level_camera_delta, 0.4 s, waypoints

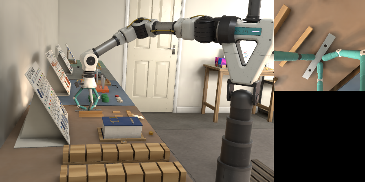R -239 442 1522, 0 100 0, -37 0 93, 17, tips 0 -18 167, 13 8 166, -9 8 168. Base. Camera 1222, 1 19 98, 100 -6 0

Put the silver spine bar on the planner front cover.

R511463478499500501483t500504498i498498499m503496498 B500500500
